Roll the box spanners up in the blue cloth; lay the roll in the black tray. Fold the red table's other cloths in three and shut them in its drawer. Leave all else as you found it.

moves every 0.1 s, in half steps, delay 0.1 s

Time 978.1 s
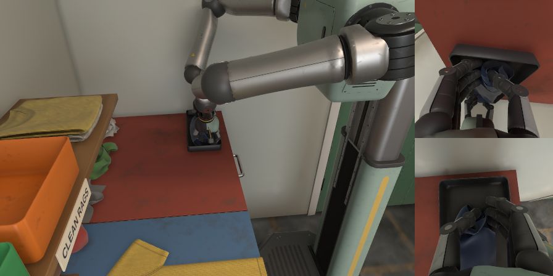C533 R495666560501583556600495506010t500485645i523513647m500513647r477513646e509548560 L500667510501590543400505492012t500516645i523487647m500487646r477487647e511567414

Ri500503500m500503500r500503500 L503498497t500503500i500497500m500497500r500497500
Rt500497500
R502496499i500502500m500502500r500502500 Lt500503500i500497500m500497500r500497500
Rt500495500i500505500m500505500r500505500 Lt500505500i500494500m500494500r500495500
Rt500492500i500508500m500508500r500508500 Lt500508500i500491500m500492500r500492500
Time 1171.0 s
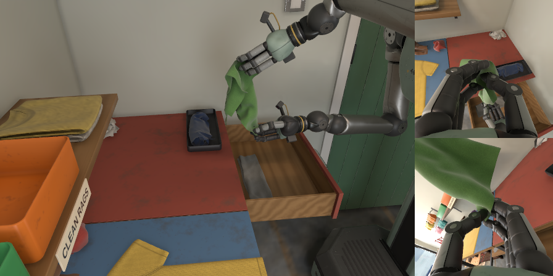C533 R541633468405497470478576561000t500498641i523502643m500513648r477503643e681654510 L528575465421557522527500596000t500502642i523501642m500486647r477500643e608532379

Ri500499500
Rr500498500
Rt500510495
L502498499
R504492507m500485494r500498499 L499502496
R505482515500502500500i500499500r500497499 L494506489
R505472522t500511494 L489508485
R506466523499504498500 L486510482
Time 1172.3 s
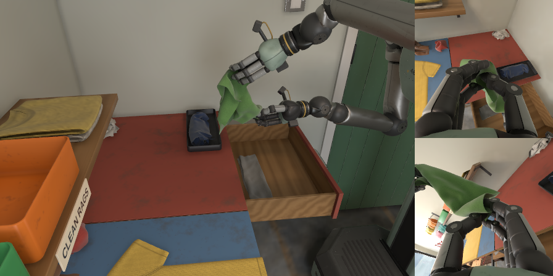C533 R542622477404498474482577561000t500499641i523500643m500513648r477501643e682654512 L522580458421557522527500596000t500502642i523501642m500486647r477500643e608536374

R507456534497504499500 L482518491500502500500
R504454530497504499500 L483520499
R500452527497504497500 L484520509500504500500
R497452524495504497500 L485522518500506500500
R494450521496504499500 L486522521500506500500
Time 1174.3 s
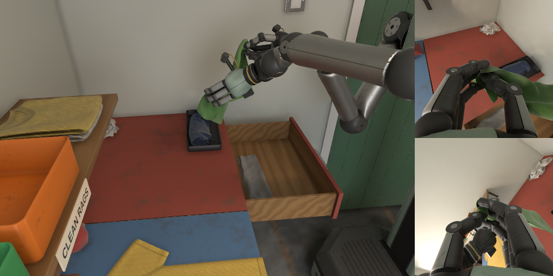C533 R534571498401500487493588547000t500499641i523499643m500513648r477501643e639647506 L504604474426557535543500590000t500502642i523501642m500486647r477500642e600552387

Re492494501
hold
L502498499
hold
hold
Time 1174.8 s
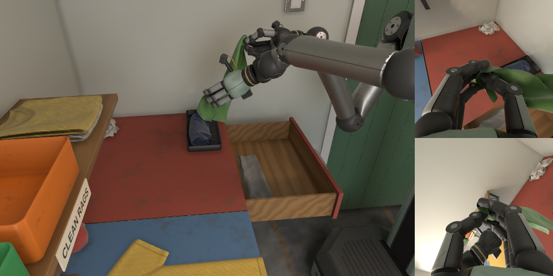C533 R533568499401500488494588547000t500499641i523499643m500513648r477501643e636645506 L503605475426557536543500590000t500502642i523501642m500486647r477500642e599553388

hold
R503498497
hold
hold
hold
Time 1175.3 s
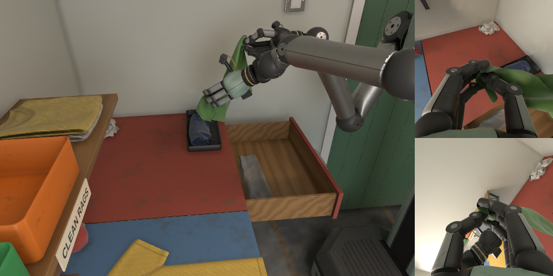C533 R533568499401500488494588547000t500499641i523499643m500513648r477501643e636645506 L503605475426557536543500590000t500502642i523501642m500486647r477500642e599553388

hold
hold
hold
hold
hold
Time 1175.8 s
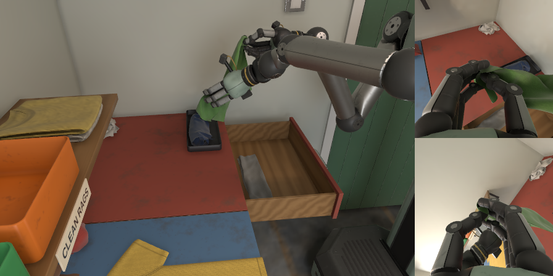C533 R533568499401500488494588547000t500499641i523499643m500513648r477501643e636645506 L503605475426557536543500590000t500502642i523501642m500486647r477500642e599553388

hold
hold
hold
hold
hold
hold
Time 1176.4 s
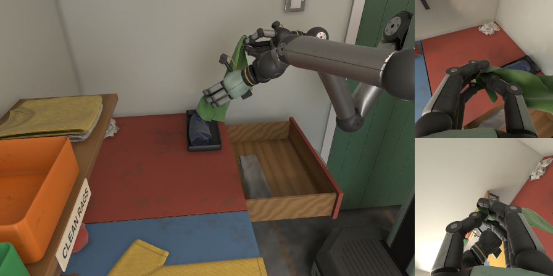C533 R533568499401500488494588547000t500499641i523499643m500513648r477501643e636645506 L503605475426557536543500590000t500502642i523501642m500486647r477500642e599553388

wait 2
L504498499
Lt500492496i500499501m500513496r500499501
L504498499t500500499i500494502m500508497r500494502
L504498499t500508503i500490504m500504499r500490504
Lt500510503i500489503m500502499r500490503
Lt500511503i500490503m500502499
Lt500507503i500496502m500502500r500498501
Lt500506501i500496501m500498500r500496501
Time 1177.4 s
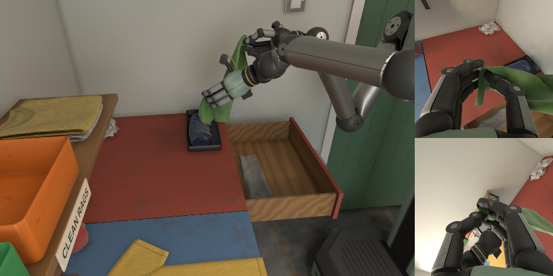C533 R533568499401500488494588547000t500499641i523499643m500513648r477501643e636645506 L503605475426557536543500590005t500512644i523489646m500489646r477490646e599553388

L504498499t500503500i500498500
Lm500497500r500497500
Lt500499500i500501500m500499500r500499500
L504498499t500502500i500497500m500497500r500497500
Lt500503500m500497500r500497500
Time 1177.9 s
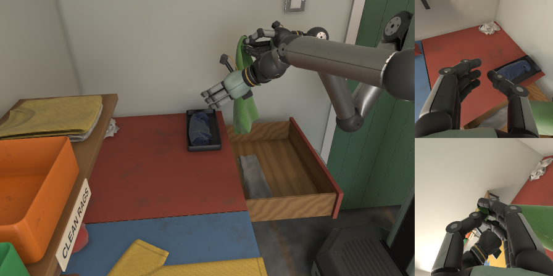C533 R533568499401500488494588547000t500499641i523499643m500513648r477501643e636645506 L504605475426557536543500590011t500515645i523487647m500487647r477487647e599553387

hold
hold
hold
hold
L504498499t500502500i500497500m500497500r500497500
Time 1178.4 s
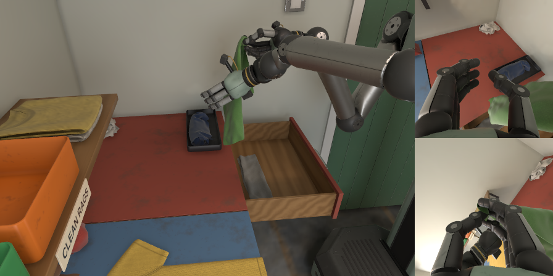C533 R533568499401500488494588547000t500499641i523499643m500513648r477501643e636645506 L504605474426557536543500590016t500518645i523484647m500484647r477484647e599553387

hold
L503498497t500502500
Lt500501500i500500499m500501500r500500499
Lt500503500i500497500m500497500r500497500
L504498499t500503500
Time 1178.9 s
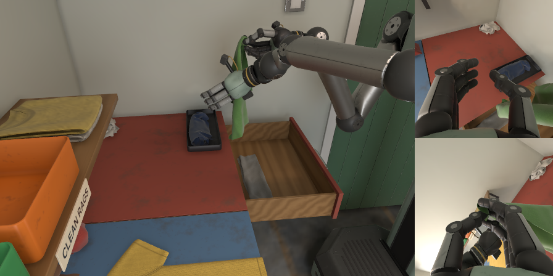C533 R533568499401500488494588547000t500499641i523499643m500513648r477501643e636645506 L504605474426557536543500590021t500520645i523482647m500482647r477482647e599553387

hold
Lt500501500i500501500m500499500r500500501
Lt500503500i500497500m500497500r500497500
L505498496t500500499i500500499m500501500r500500499
L510496491t500503500i500496500m500497500r500497500
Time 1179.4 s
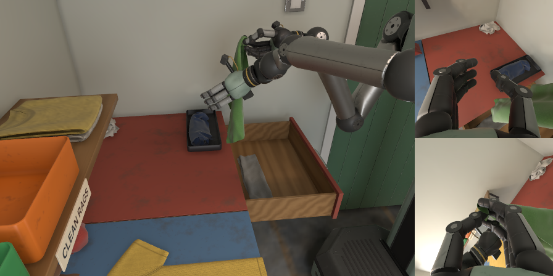C533 R533568499401500488494588547000t500499641i523499643m500513648r477501643e636645506 L504605474426557536543500590027t500523645i523479647m500478647r477478647e600553386

L512494484t500501500i500499500m500499500r500499500
L519494475t500504500i500496500m500496500r500496500
L527494466t500501500i500500501m500499500r500499500
L533492458t500504500i500497500m500497500r500497500
L535492453t500501500i500499500m500500499r500499500
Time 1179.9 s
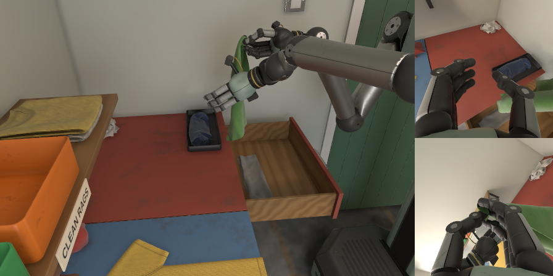C533 R533568499401500488494588547000t500499641i523499643m500513648r477501643e636645506 L508605469426557536543500590032t500525645i523476646m500476647r477476647e601552380

L537496452500502500500t500504500i500496500m500497500r500496500
L540500455500504500500t500501500i500499500m500499500r500499500
L544508461501510502500t500503500i500497500m500496500r500497500
L548514466503516503500t500501500i500499500m500499500r500500499
L549520469504520505500t500504500i500496500m500496500r500497500
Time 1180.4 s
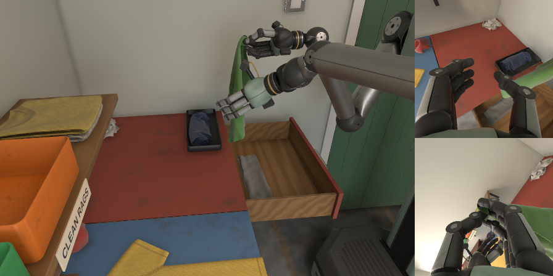C533 R533568499401500488494588547000t500499641i523499643m500513648r477501643e637645506 L518604457427556538546500589037t500528645i523474647m500474646r477473647e608552364

L550522471504520507500t500501500i500499500m500500501r500499500
L551524475504520505500t500503500i500497500m500497500r500496500
L551526475504522505500t500501500i500500499m500499500r500499500
L547524476504522505500t500504500i500497500m500496500r500496500
L543520478504520505500t500501500i500499500m500499500r500500501e538516460
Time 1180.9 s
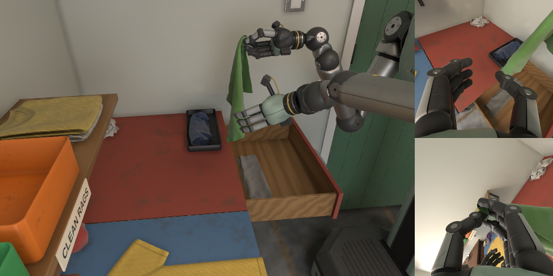C533 R533568499401500488494588547000t500499641i523499643m500513648r477501643e636645506 L532611449433551553562500578043t500531645i523471647m500471647r477470646e619560347

L538518481504516505500t500503500i500496500m500497500r500497500e531500471
L531514486503512503500e520474485
L520508491501506502500i500498500e511470494
L510502499e504484499
Le500496500
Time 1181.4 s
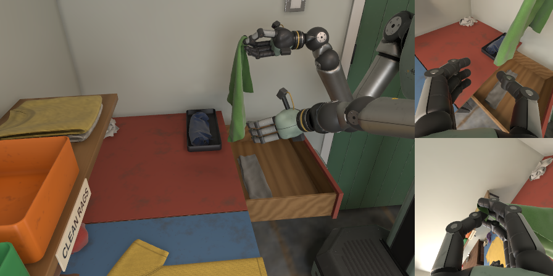C533 R533568499401500488494588547000t500499641i523499643m500513648r477501643e637645506 L541615444438547563572500570049t500534645i523467646m500467647r477468647e627557340

R503498501
hold
L503498501
hold
hold
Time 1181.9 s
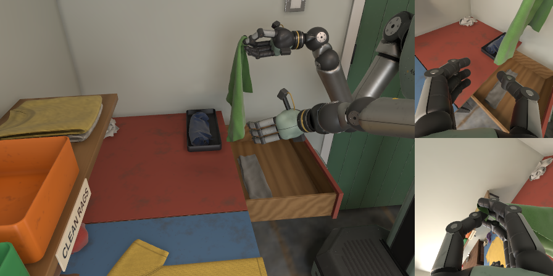C533 R533568499401500488494588547000t500499641i523499643m500513648r477501643e636645506 L541615444438547563572500570049t500534645i523467646m500467647r477467646e627557340

hold
hold
L501498504
hold
hold
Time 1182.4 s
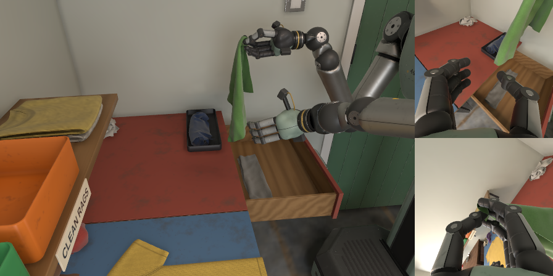C533 R533568499401500488494588547000t500499641i523499643m500513648r477501643e636645506 L541615445438547563572500570049t500534645i523467646m500467647r477467646e627557340

hold
hold
hold
hold
hold
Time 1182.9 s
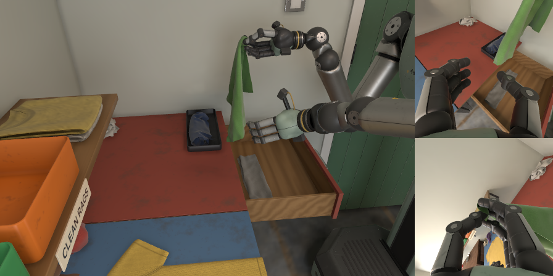C533 R533568499401500488494588547000t500499641i523499643m500513648r477501643e636645506 L541615445438547563572500570049t500534645i523467646m500467647r477467646e627557340

hold
hold
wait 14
L507496515503500501500
L512492530504500501500i500501500m500501500r500501500
L515490541509498501500
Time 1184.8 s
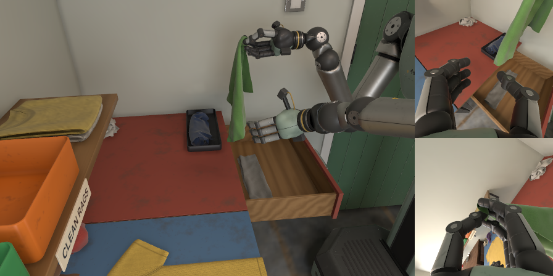C533 R533568499401500488494588547000t500499641i523499643m500513648r477501643e636645506 L541615445438547563571500570049t500534645i523467646m500467647r477467646e627557340

L517490547511498503500t500499500
L521490552513498502500
L520488556513496502500i500501500m500501500r500501500e477508520
L521486558513496502500t500497500i500502500m500502500r500502500
L522486560513498502500t500499500
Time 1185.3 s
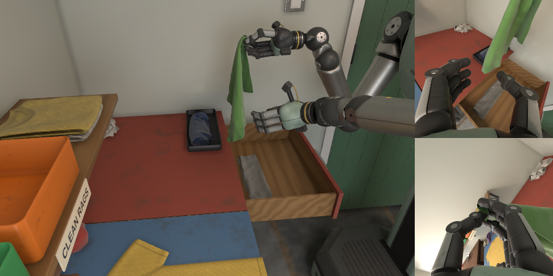C533 R533568499401500488494588547000t500499641i523499643m500513648r477501643e636645506 L545612458436539566570493571048t500534645i523468646m500468647r477468646e622560344

L520486561513498502500t500497500
L517488560513496502500t500499500i500501500m500501500r500501500
L513488561511496503500
L507488561509498503500t500499500i500501500m500501500r500501500
L503490562509498503500t500497500i500501500m500502500r500501500
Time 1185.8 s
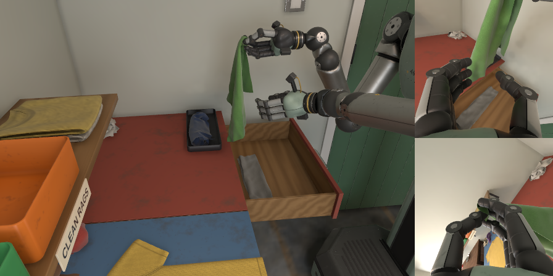C533 R533568499401500488494588547000t500499641i523499643m500513648r477501643e636645506 L549609474433530568568486572044t500531645i523470646m500470647r477470647e614564353

L501492561511498503500t500499500r500501500e468516550
L500492559511498503500t500497500i500501500r500501500
L500492552509496503500t500499500i500501500m500501500r500501500
L502492544i500502500r500501500
L502494533504498501500r500501500e481496531
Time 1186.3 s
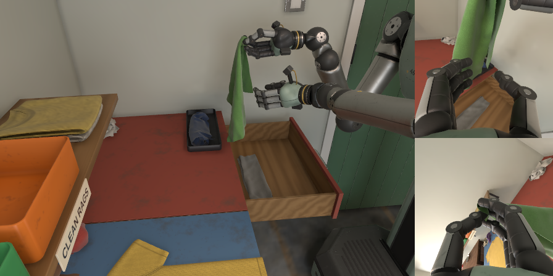C533 R533568499401500488494588547000t500499641i523499643m500513648r477501643e636645506 L549607490431522569566481572040t500529645i523471646m500471647r477471647e606568365

L502494518i500501500e490488522
hold
hold
hold
hold
